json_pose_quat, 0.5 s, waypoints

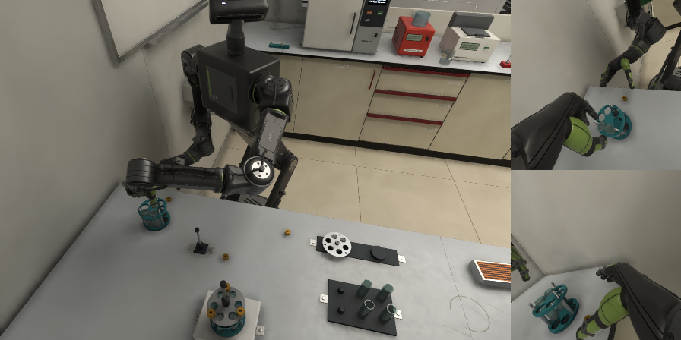R 415 -7 56, 79 48 -37, 56 -81 15, 96, tips 15 -12 123, 21 106 124, 4 106 125, -13 107 122, -28 104 102. L 520 116 153, 2 1 -100, 20 98 1, 20, tips 15 -22 125, 15 -71 126, 6 -43 74, -10 -40 66, -22 -39 60. Base. Camera 726 740 824, -54 -49 -69, -68 73 1
{"right": {"position": [0.415, -0.007, 0.056], "rotation": [0.105, -0.777, -0.288, -0.550], "gripper": 0.096, "thumb": [0.015, -0.012, 0.123], "index": [0.021, 0.106, 0.124], "middle": [0.004, 0.106, 0.125], "ring": [-0.013, 0.107, 0.122], "little": [-0.028, 0.104, 0.102]}, "left": {"position": [0.520, 0.116, 0.153], "rotation": [0.008, 0.099, 0.995, 0.004], "gripper": 0.020, "thumb": [0.015, -0.022, 0.125], "index": [0.015, -0.071, 0.126], "middle": [0.006, -0.043, 0.074], "ring": [-0.010, -0.040, 0.066], "little": [-0.022, -0.039, 0.060]}, "base": [0.000, 0.000, 0.000]}

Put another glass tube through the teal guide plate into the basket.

{"right": {"position": [0.414, -0.006, 0.056], "rotation": [0.104, -0.776, -0.289, -0.550]}, "left": {"position": [0.448, 0.294, 0.152], "rotation": [0.005, -0.181, 0.983, -0.001], "ring": [-0.010, -0.041, 0.065], "little": [-0.021, -0.039, 0.060]}}
